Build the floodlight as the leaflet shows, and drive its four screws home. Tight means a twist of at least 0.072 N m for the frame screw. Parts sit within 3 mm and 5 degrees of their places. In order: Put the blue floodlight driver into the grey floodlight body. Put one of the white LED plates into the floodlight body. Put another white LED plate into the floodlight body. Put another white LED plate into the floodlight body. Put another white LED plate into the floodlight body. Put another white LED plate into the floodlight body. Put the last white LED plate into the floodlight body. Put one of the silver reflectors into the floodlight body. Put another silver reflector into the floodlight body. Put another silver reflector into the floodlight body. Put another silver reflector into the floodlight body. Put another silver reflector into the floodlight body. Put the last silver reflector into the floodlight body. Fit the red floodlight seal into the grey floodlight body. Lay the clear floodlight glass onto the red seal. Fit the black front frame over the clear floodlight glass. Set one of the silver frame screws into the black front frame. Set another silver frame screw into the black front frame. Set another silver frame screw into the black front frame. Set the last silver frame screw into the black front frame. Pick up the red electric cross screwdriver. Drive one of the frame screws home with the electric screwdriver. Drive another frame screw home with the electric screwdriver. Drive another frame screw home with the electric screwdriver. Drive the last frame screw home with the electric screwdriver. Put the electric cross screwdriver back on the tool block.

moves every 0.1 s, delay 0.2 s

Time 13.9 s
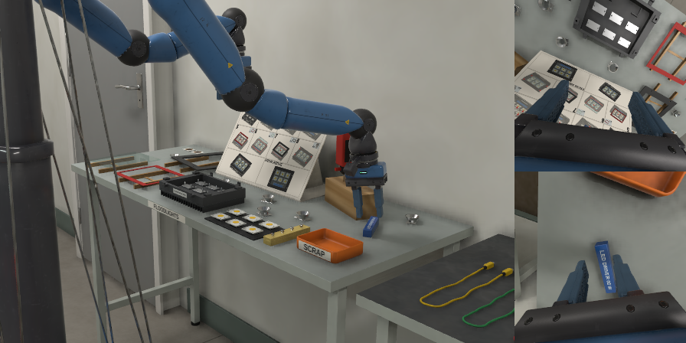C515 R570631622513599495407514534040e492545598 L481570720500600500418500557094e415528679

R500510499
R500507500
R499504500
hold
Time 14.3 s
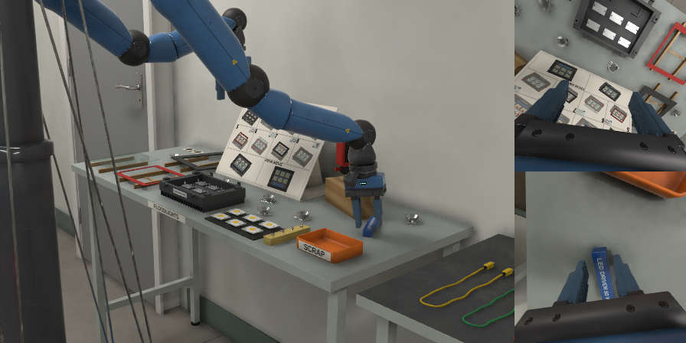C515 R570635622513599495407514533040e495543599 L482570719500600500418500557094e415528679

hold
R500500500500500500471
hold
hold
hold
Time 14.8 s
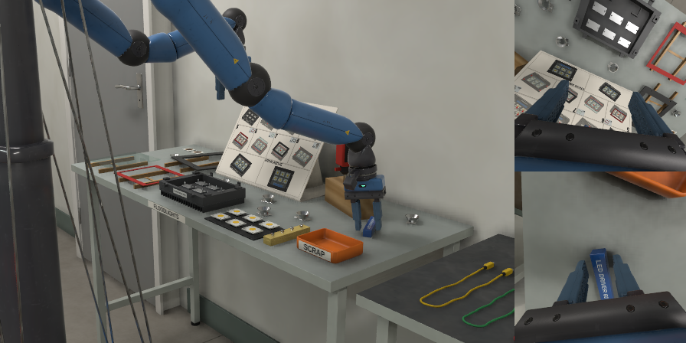C515 R570636622513599495407514533040e495542599 L481570719500600500418500557094e415528679

hold
hold
hold
hold
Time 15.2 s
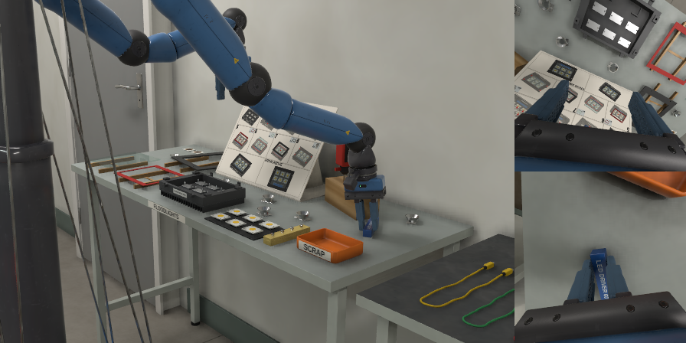C515 R570636622513599495407514533022e495542599 L482570719500600500418500557094e415528679

R498484501500498500500
R492470504499494500500
R474470512498487500500
R457477521496480501500
R449481525496476501500
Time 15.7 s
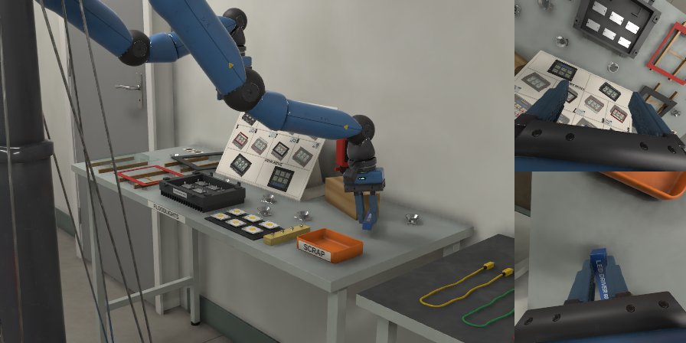C515 R567628624514599495405514527022e485549597 L482570719500600500418500557094e415528679

R449482526496476501500
R449485526496476500500
R449488526496475500500
R448491526496476500500
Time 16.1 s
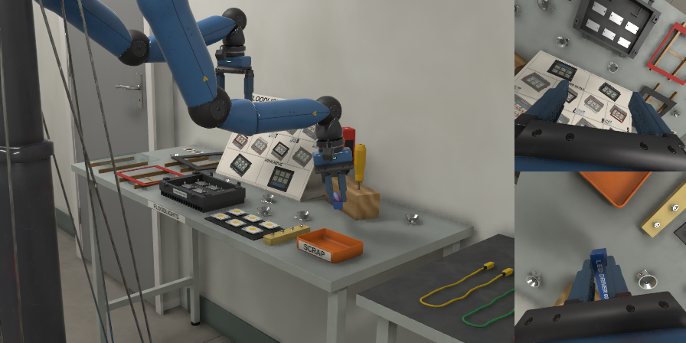C515 R542619636515599494402515486022e467557595 L481570720500600500418500557094e415528679

R447493526496476499500
R446496527497475499500
R447499527497476499500
R447500527498482499500
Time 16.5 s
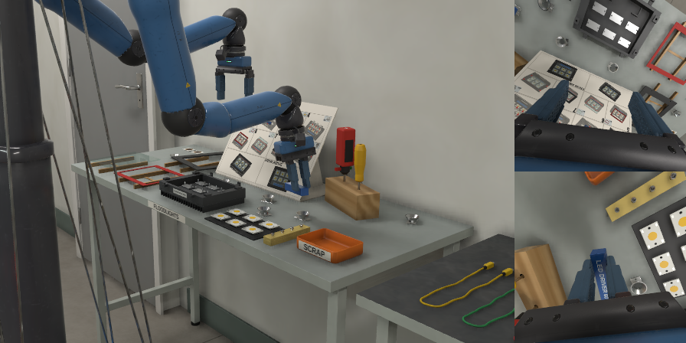C515 R522616646519598494412514455022e454560592 L482570719500600500418500557094e415528679

R447500527499489500500
R447500527499494500500
R446500528
R446500528
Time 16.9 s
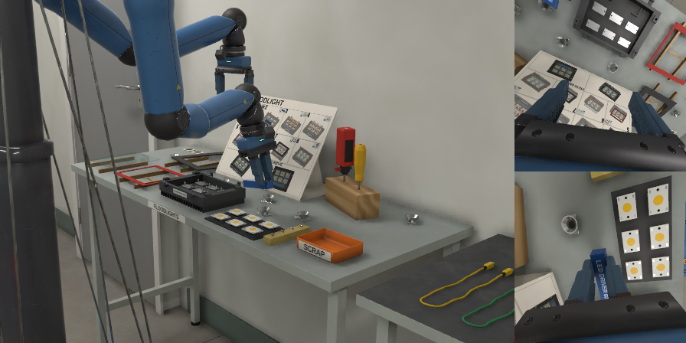C515 R499616658522597496425514435022e448560590 L481570719500600500418500557094e415528679

R446500527501500501500
R446500527
R447500527
R451500525
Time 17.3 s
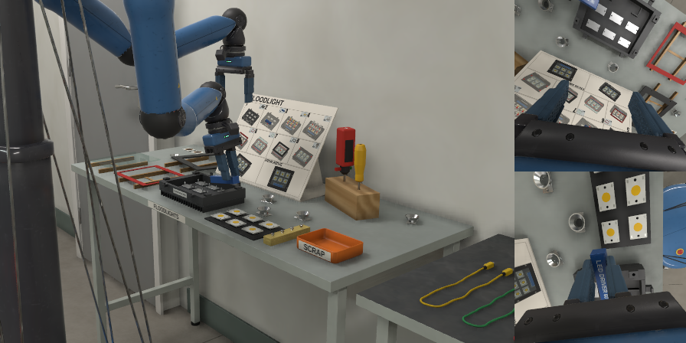C515 R475616670522597496426514434022e446560595 L482570719500600500418500557094e415528679

R457500522
R470503515
R482505508
R492505504
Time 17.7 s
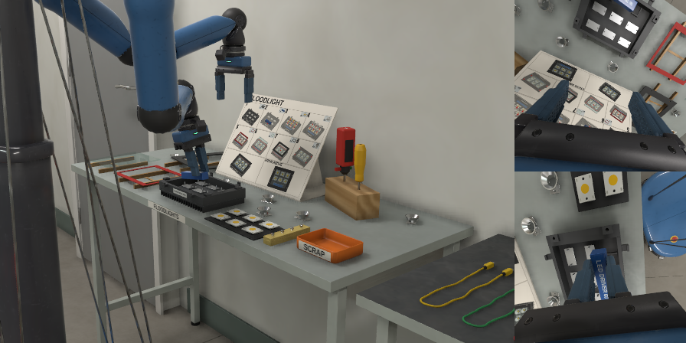C515 R455616680522597496426514434022e443558603 L481570719500600500418500557094e415528679

R498504501
hold
hold
hold
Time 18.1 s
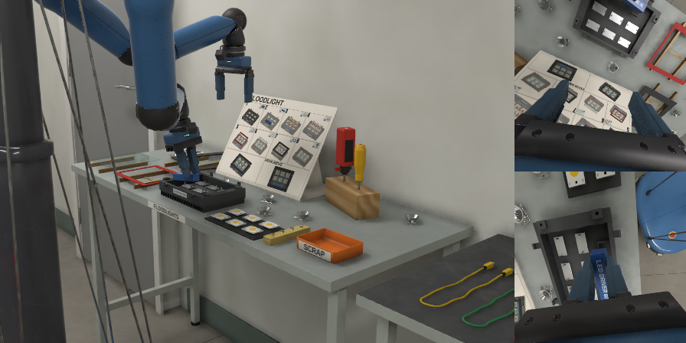C515 R452618681522598496426514434022e442558604 L481570719500600500418500557094e415528679

R499508499
R499517497501500501500
R499515498
R500510499
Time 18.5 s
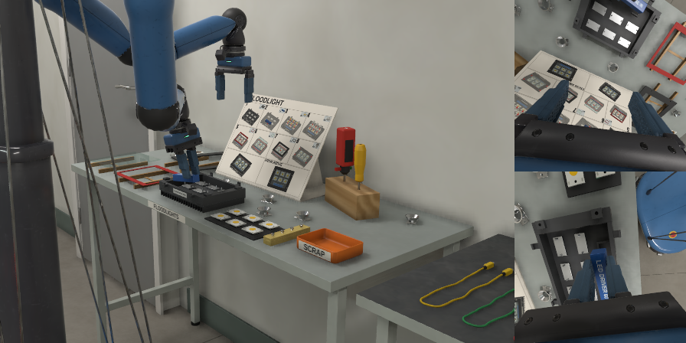C515 R452621681521598496426514435022e442558603 L481570719500600500418500557094e415528679

R500507500
R500506500
R499504501
R498502501
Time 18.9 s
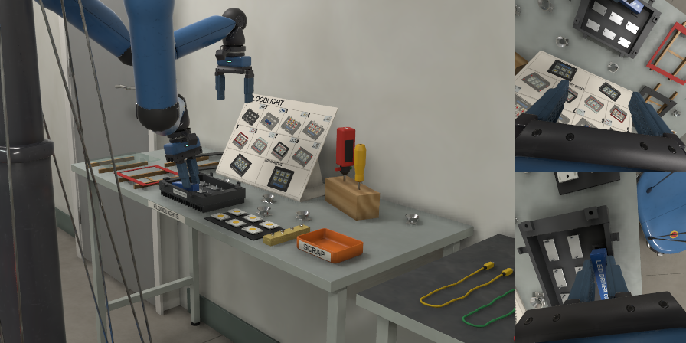C515 R452626681521598497426514435022e443558603 L482570719500600500418500557094e415528679

hold
hold
R500499500500500500510
R500499500500500500507
hold
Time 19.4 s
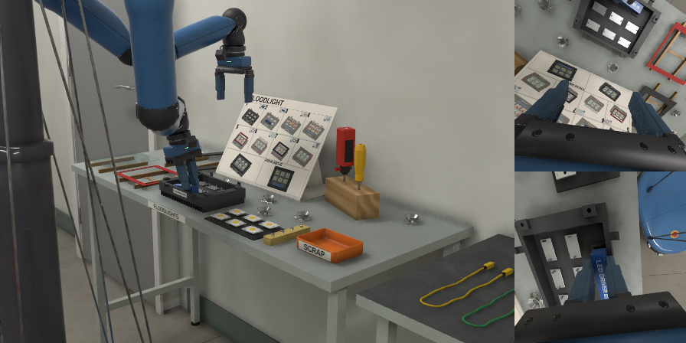C515 R451627681521598497426514435022e442558604 L482570719500600500418500557094e415528679

hold
R500500500
hold
hold
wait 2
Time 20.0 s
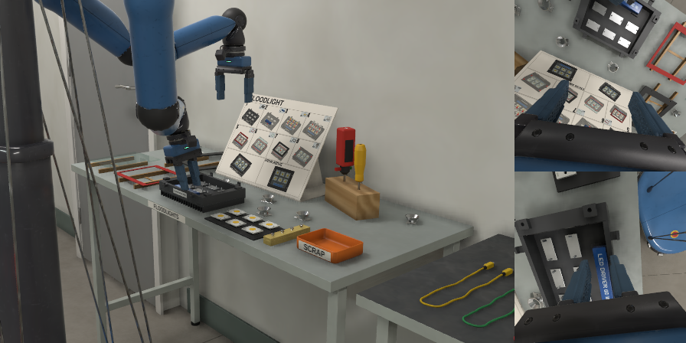C515 R452627681521598497426514435030e442558604 L481570719500600500418500557094e415528679

hold
hold
R499496500
R501492499
R509489493500500501500
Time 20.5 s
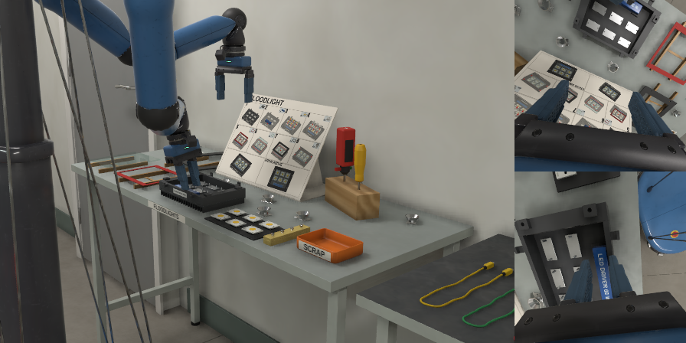C515 R451626681521598497426514435029e442558604 L481570719500600500418500557094e415528679

R519488485500500503517
R532493476501501506500
R543499469502501508500
R547502466501500508500
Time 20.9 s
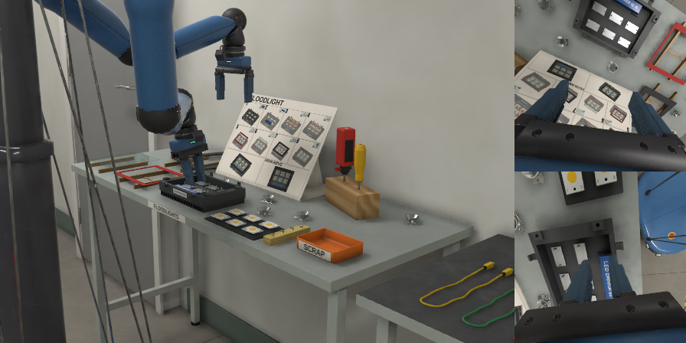C515 R460622675516599497425510435030e445559597 L481570720500600500418500557094e415528679

R546505467501500508500
R540509471501501507500
R532512476501501505500
R520513485500500503500
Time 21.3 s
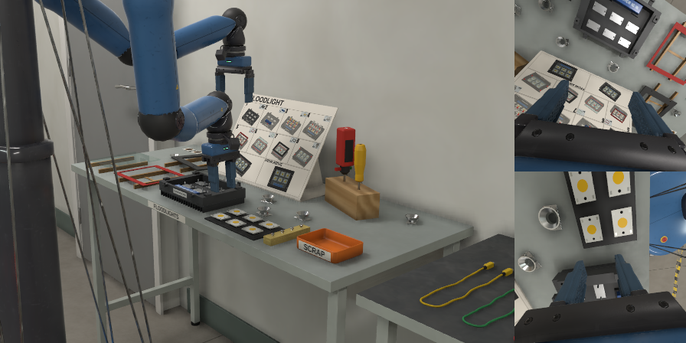C515 R480624661503600500423502436046e447561588 L482570719500600500418500557094e415528679

R510511493
R504506498
hold
hold
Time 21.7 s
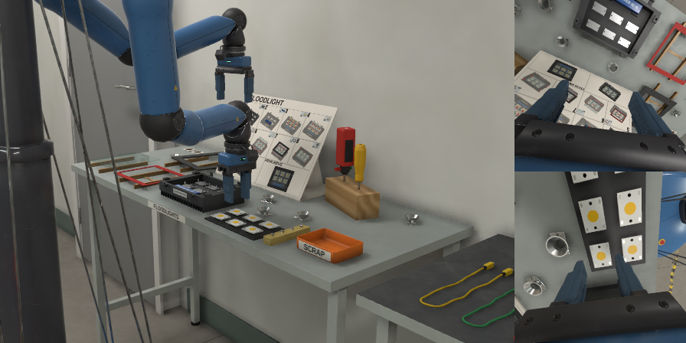C515 R486629657500600500423500436046e447561587 L481570719500600500418500557094e415528679

hold
R498509500
R497517500
R498516499
R499512500
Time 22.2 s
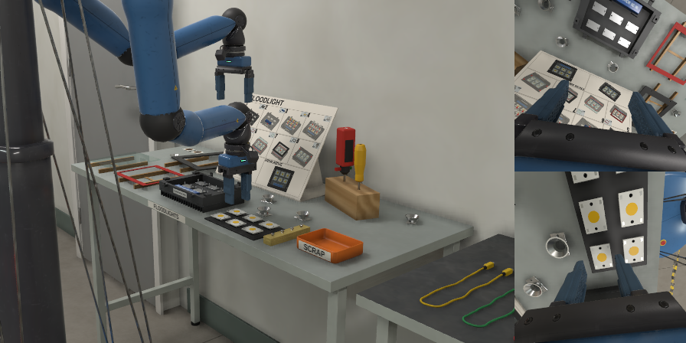C515 R485632657500600500423500436046e447561588 L481570719500600500418500557094e415528679

R500509500
R500506500
R500503500
hold
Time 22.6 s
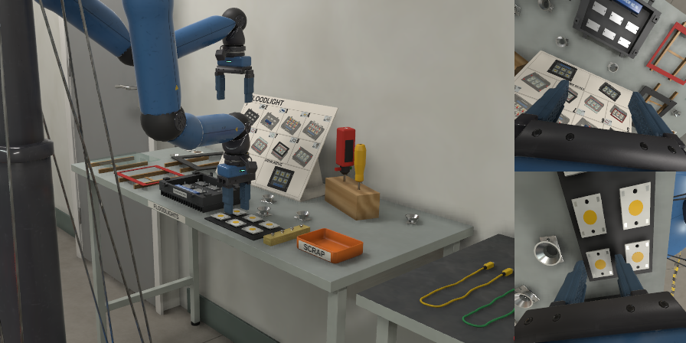C515 R485637657500600500423500436046e448560588 L482570719500600500418500557094e415528679

hold
R500500499500500500478
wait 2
R499499500
hold
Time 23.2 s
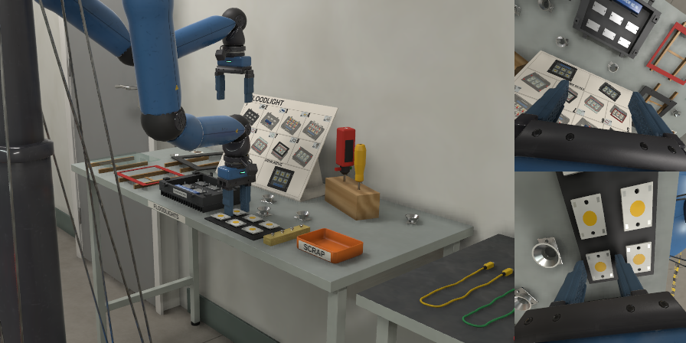C515 R485637656500600500423500436046e448560588 L481570719500600500418500557094e415528679

hold
R500500500
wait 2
R500485501
R498471506501500499500
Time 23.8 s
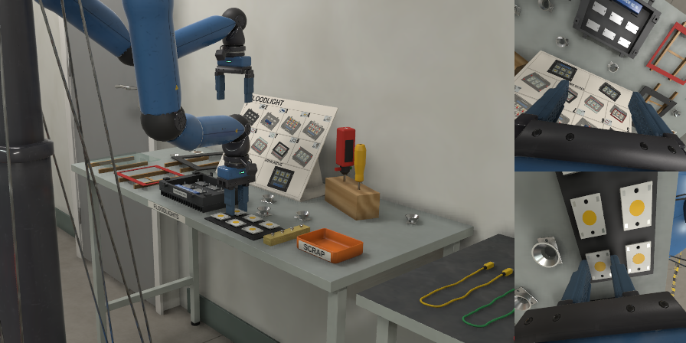C515 R485637657500600500423500436033e448560588 L481570719500600500418500557094e415528679

R493469523502500498500
R488474540502500498500
R486484550502500497500
R485493553502500497500
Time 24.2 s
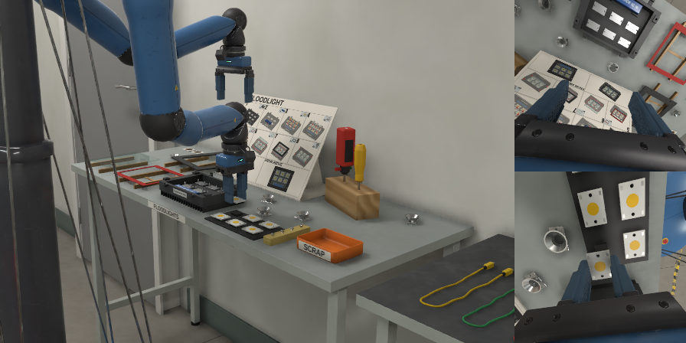C515 R482625666503600502423503436033e449560592 L481570719500600500418500557094e415528679

R486497549502500498500
R488499541503500498500
R492502526
R496505513
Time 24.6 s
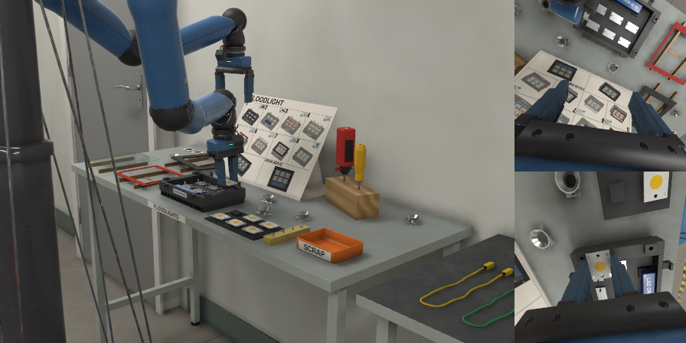C515 R477623686506600504423508436033e451556608 L482570720500600500418500557094e415528679

R499505504
R500504501
hold
hold
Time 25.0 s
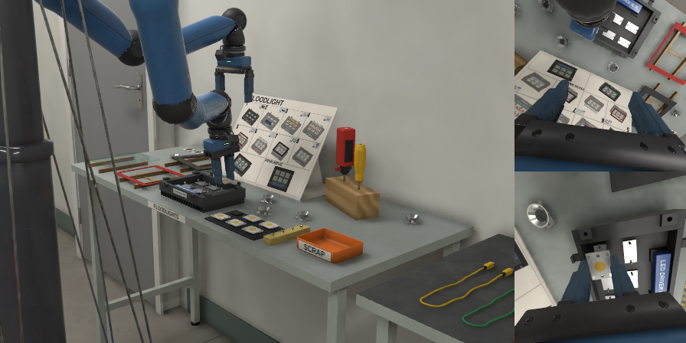C515 R475625691507600506423509436033e451555611 L481570719500600500418500557094e415528679

hold
R500500499
hold
hold
hold
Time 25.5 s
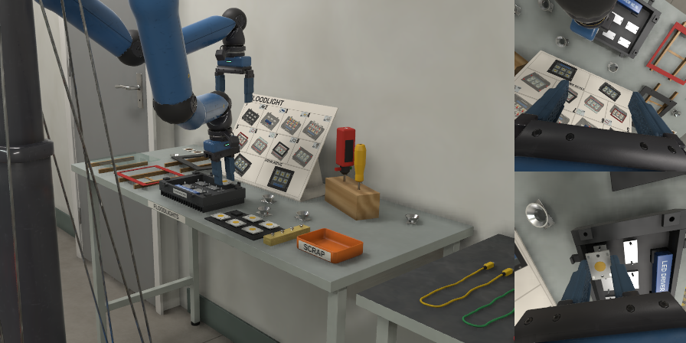C515 R475626691507600506423509436033e451555611 L481570719500600500418500557094e415528679

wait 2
R499504499500499500500
R498508498
R499508498
R500506500
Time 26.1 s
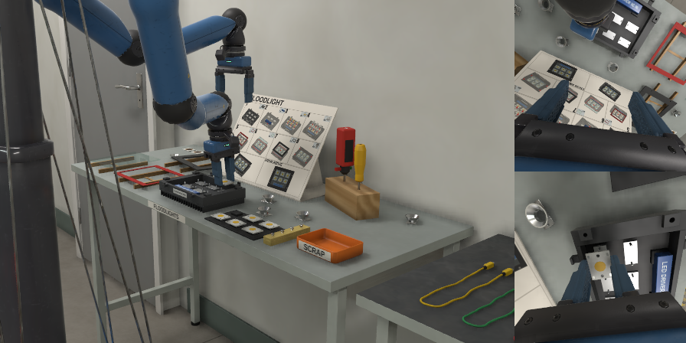C515 R475628691507600506424509436033e451555611 L481570719500600500418500557094e415528679

R501504501
R501502501
R500503500
R500504500
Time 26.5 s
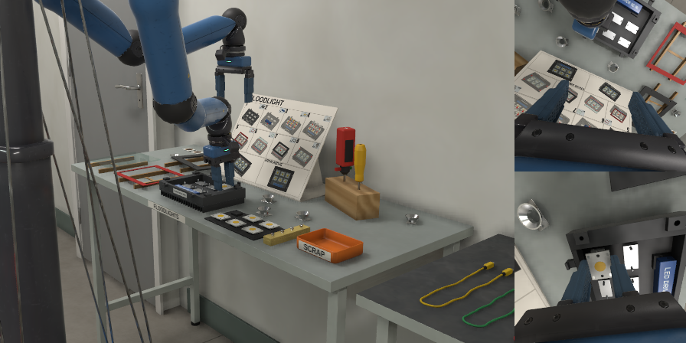C515 R475630691507600506424509436033e451555612 L481570719500600500418500557094e415528679

hold
hold
hold
R500500500500500500510
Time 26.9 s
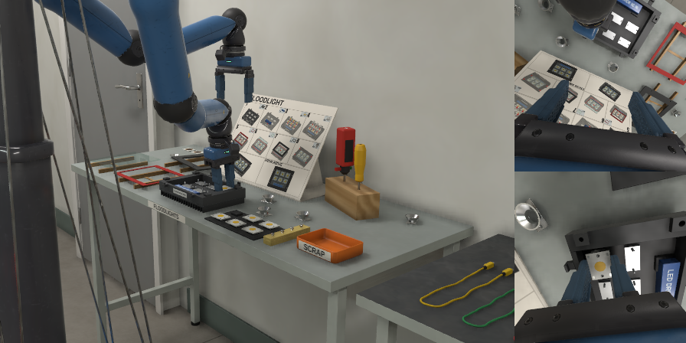C515 R475631691507600506424509436033e452555612 L481570719500600500418500557094e415528679

R500500500500500500504
hold
hold
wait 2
R500498500
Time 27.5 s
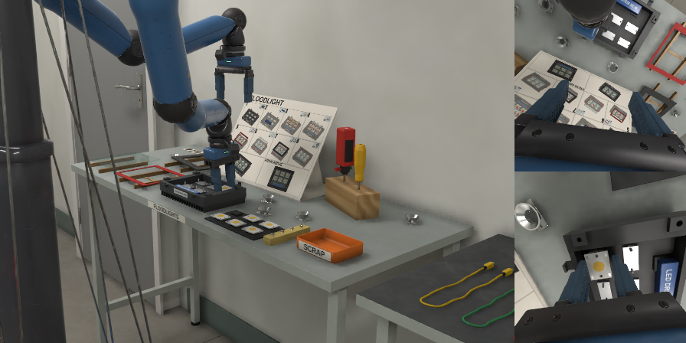C515 R475631691507600506424509436037e452555612 L481570719500600500418500557094e415528679

R499496500
R499493500
R499490500
R500492499
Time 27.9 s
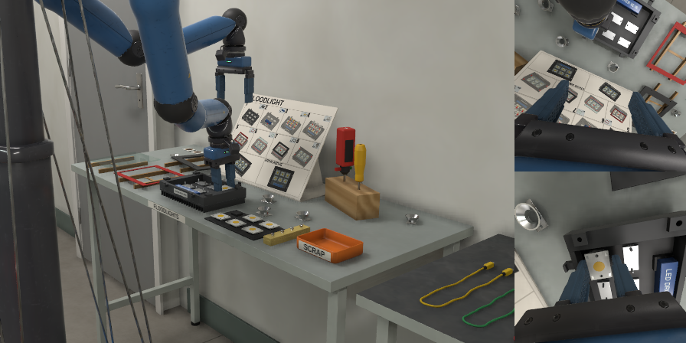C515 R475629691507600506424509436037e451555612 L482570720500600500418500557094e415528679

hold
hold
hold
hold
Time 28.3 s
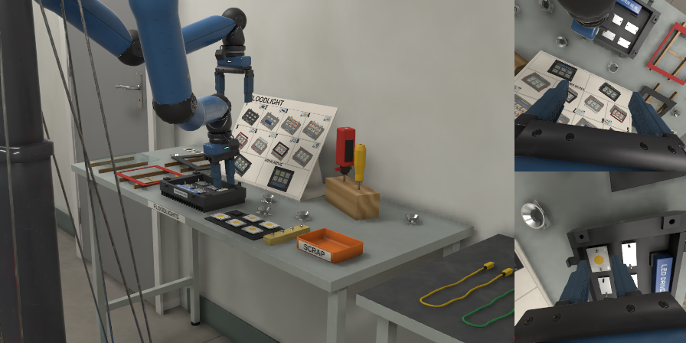C515 R475628691507600506424509436037e451555611 L481570719500600500418500557094e415528679

hold
R499494499
R499489498
R500487489499500501500
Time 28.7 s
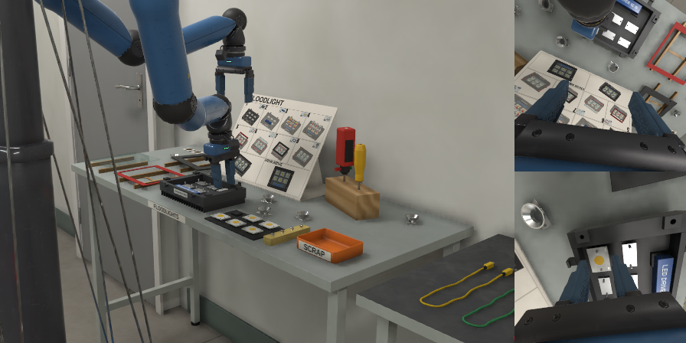C515 R475627691507600506424509436037e451555611 L481570719500600500418500557094e415528679

R500488475
R500493459498500502500
R499498445498500502509
R499502439498501502500
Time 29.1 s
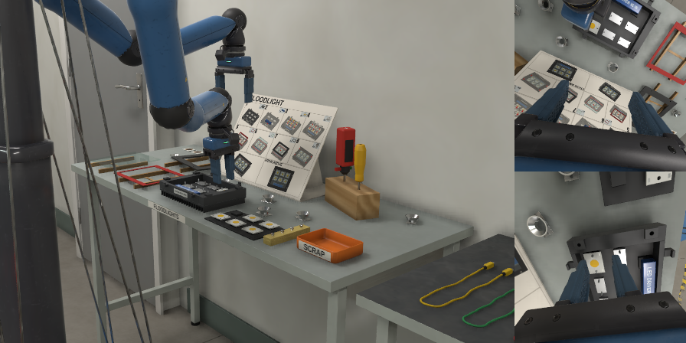C515 R475622680505600504424506435037e449558601 L481570720500600500418500557094e415528679

R499505440497500503500 L500499499
R500508447497500503500
R500511457
R499513473499500501500
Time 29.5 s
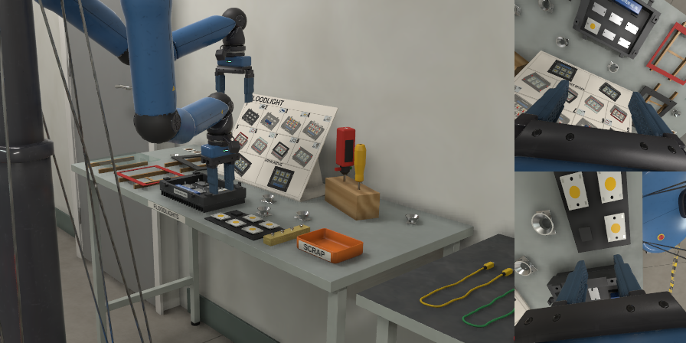C515 R475624655501600501423501436046e444561581 L482570719500600500418500557094e415528679

R500511487
R500506495
hold
hold
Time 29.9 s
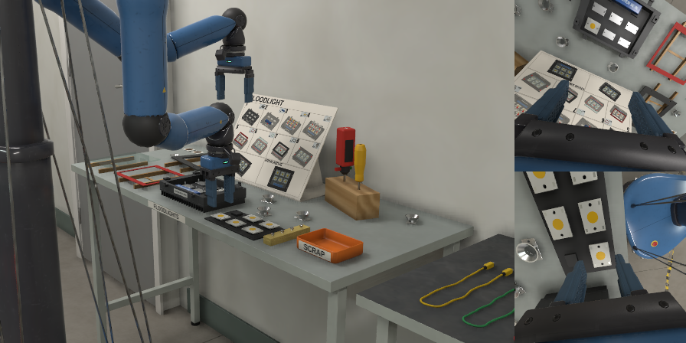C515 R475629647500600500423500436046e441561575 L482570719500600500418500557094e415528679

hold
R500500500
hold
R500500501
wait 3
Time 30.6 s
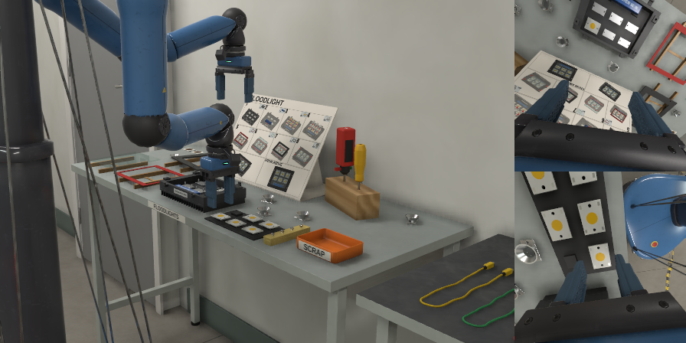C515 R475629647500600500423500436046e441561575 L482570719500600500418500557094e415528679

R500509500
R500517500
R500517499
R500512499
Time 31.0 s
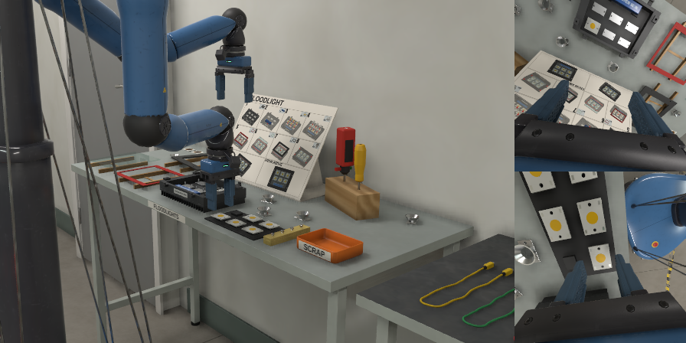C515 R475633647500600500423500436046e441561576 L482570719500600500418500557094e415528679

R500508500
R500506500
R499504500
hold
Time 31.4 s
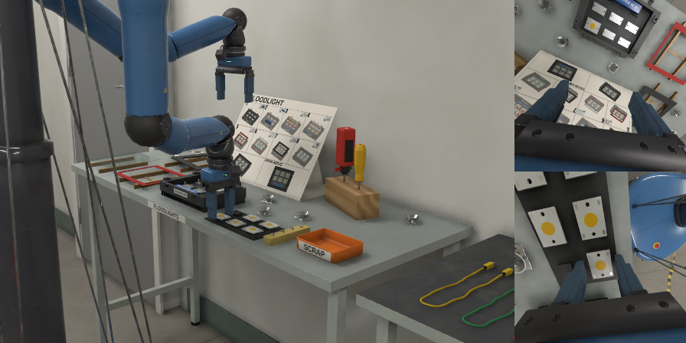C515 R475637647500600500423500436046e442561576 L482570719500600500418500557094e415528679

hold
R500499500500500500478
hold
hold
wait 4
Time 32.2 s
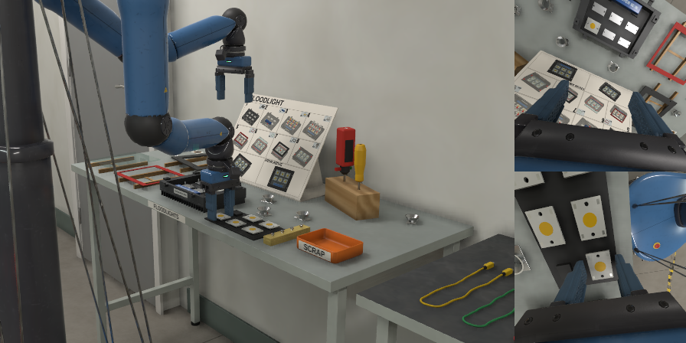C515 R475637647500600500423500436046e442561576 L482570719500600500418500557094e415528679

hold
hold
hold
R500485502
R499470507
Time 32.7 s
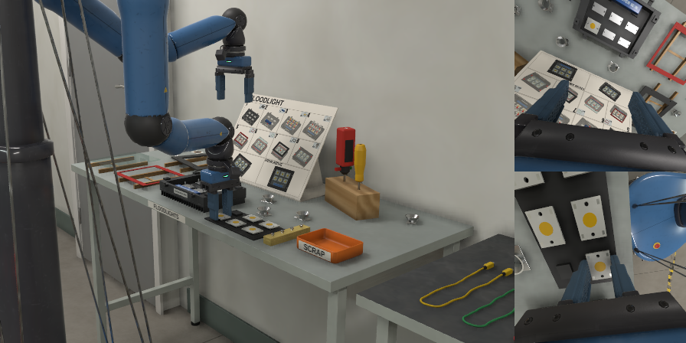C515 R475637647500600500423500436033e442561576 L482570719500600500418500557094e415528679

R494469523
R489474541
R488484553
R488493556
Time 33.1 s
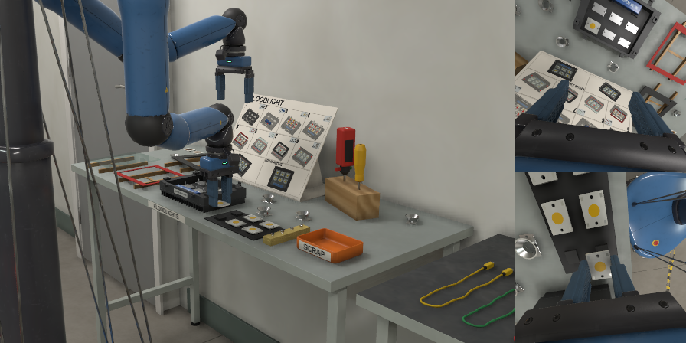C515 R473626654501600500423501436033e444561582 L482570719500600500418500557094e415528679

R488498551
R489500542
R493502527501499500500
R496504514
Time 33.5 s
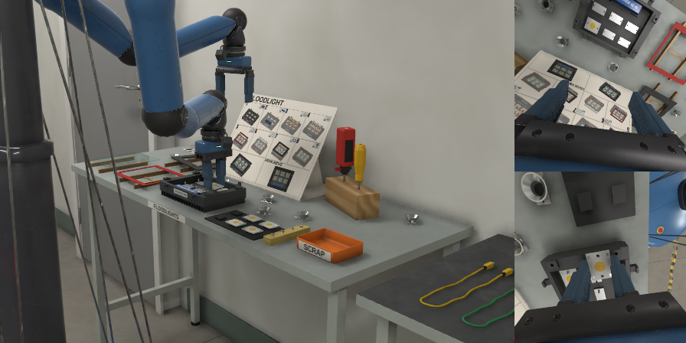C515 R467624677500600499423500436033e448558602 L482570720500600500418500557094e415528679

R499505505
R500504501
R500502500
hold
